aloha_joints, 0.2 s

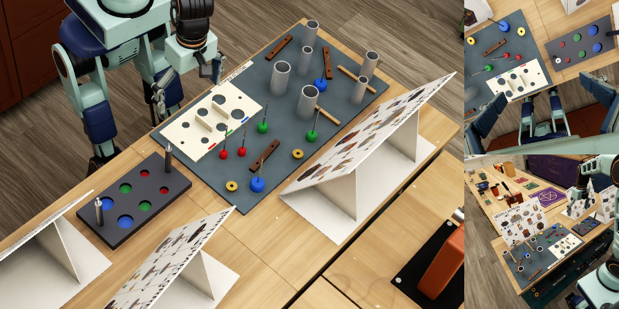R joints -14 14 -35 102 9 66 -23, 457 -116 253, 0 0 -100, 0 -100 0, 138. Torso joints 405. Base. Camera 1296 -801 1539, -41 42 -81, 62 78 9
[-0.251, 0.248, -0.605, 1.780, 0.153, 1.160, -0.402, 1.00, 0.405, 0.000, 0.000, 0.000]

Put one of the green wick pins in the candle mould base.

[-0.276, 0.249, -0.594, 1.791, 0.151, 1.147, -0.362, 1.00, 0.405, 0.000, 0.000, 0.000]
